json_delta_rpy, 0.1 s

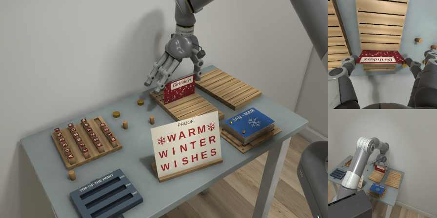R 443 -499 97, 8 5 -100, 81 57 9, 133, tips 0 -80 176, 30 114 165, 0 76 178, -30 113 166. Base. Camera 445 464 692, 5 -80 -60, -100 -4 -2

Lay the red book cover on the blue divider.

{"arm": {"position": {"x": 0.0, "y": 0.0, "z": 13.9}, "grip": 0.78}}
